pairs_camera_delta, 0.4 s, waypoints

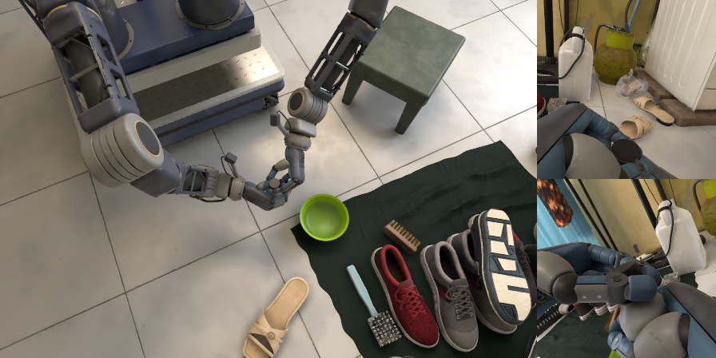R 51 19 919, 87 -34 35, 47 80 -38, 0, tips 14 36 100, 18 42 102, 5 35 100, -10 39 99. L 6 25 866, -73 62 29, -52 -78 34, 1, tips 16 -27 103, 15 -42 102, 5 -40 53, -8 -36 47. Camera 1015, 0 -40 -92

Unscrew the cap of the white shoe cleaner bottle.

R: position x=+4 y=+8 z=-1 rotation rx=+0.0 ry=+4.7 rz=+11.1 thumb thumb_x=+1 thumb_y=+26 thumb_z=-14 index index_x=-1 index_y=-16 index_z=-9 middle middle_x=+0 middle_y=-3 middle_z=-2 ring ring_x=+1 ring_y=-2 ring_z=-1 | L: position x=+4 y=+4 z=-2 rotation rx=+0.3 ry=-8.9 rz=-21.7 grip=-1 thumb thumb_x=+3 thumb_y=-38 thumb_z=-23 index index_x=+6 index_y=+28 index_z=-22 middle middle_x=+0 middle_y=+2 middle_z=+1 ring ring_x=+0 ring_y=+1 ring_z=+1
